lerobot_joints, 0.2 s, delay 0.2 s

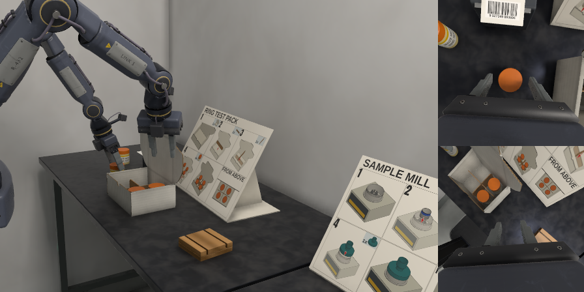R joints 9 32 6 93 -10 42 -50, 546 -211 220, 22 26 -94, 77 -64 0, 41. L joints -4 54 -15 94 -26 12 18, 575 234 61, 34 0 -94, 0 -100 0, 80. Torso joints 572. Base. Camera -20 -1374 587, 52 81 -26, 84 -54 2
{"right_j1.pos": 8.7, "right_j2.pos": 32.4, "right_j3.pos": 6.0, "right_j4.pos": 92.9, "right_j5.pos": -9.7, "right_j6.pos": 42.0, "right_j7.pos": -49.9, "right_grip.pos": 37, "left_j1.pos": -3.6, "left_j2.pos": 53.8, "left_j3.pos": -15.3, "left_j4.pos": 94.1, "left_j5.pos": -26.0, "left_j6.pos": 12.3, "left_j7.pos": 17.6, "left_grip.pos": 72, "t1.pos": 571.8, "forward.pos": 0.0, "left.pos": 0.0, "turn_left.pos": 0.0}

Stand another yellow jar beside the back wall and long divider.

{"right_j1.pos": 8.7, "right_j2.pos": 32.4, "right_j3.pos": 6.0, "right_j4.pos": 93.0, "right_j5.pos": -9.7, "right_j6.pos": 42.0, "right_j7.pos": -49.9, "right_grip.pos": 37, "left_j1.pos": -3.5, "left_j2.pos": 55.5, "left_j3.pos": -15.8, "left_j4.pos": 93.8, "left_j5.pos": -26.0, "left_j6.pos": 10.6, "left_j7.pos": 17.9, "left_grip.pos": 72, "t1.pos": 571.9, "forward.pos": 0.0, "left.pos": 0.1, "turn_left.pos": 0.0}
